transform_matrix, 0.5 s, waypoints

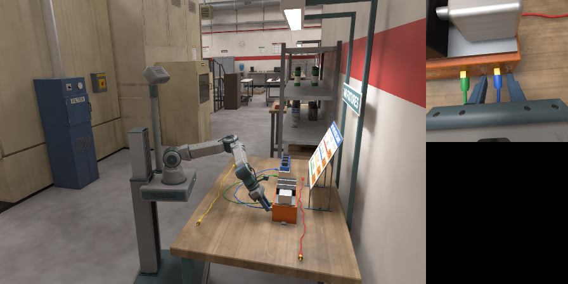R 632 -335 59, 56 -10 -82, -19 -98 -1, 36. Base. Camera 504 -1683 800, -10 96 -28, 99 10 -3
matrix: 0.808 -0.189 0.557 0.632 -0.159 -0.982 -0.102 -0.335 0.567 -0.006 -0.824 0.059; gripper: 0.036
base: 0.000 0.000 0.000

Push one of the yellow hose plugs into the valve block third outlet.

matrix: 0.811 -0.193 0.552 0.613 -0.160 -0.981 -0.107 -0.317 0.562 -0.002 -0.827 0.081
base: 0.000 0.000 -0.001
